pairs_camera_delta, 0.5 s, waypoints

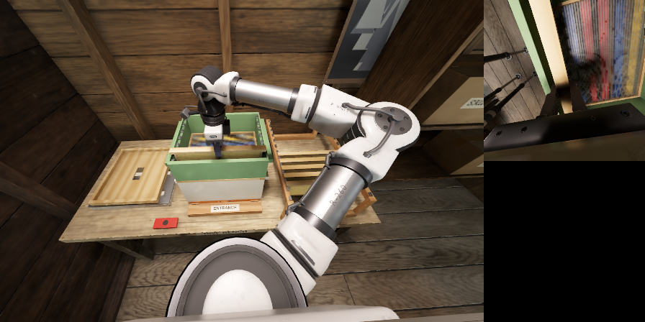R -80 -38 554, 0 66 75, -5 -75 66, 21. Base. Camera 732, 0 -65 -76

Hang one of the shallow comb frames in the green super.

position x=+0 y=+6 z=+7 rotation rx=+0.5 ry=+0.0 rz=+0.1 grip=-21 | base forward=+0 left=+0 turn_left=+0.0
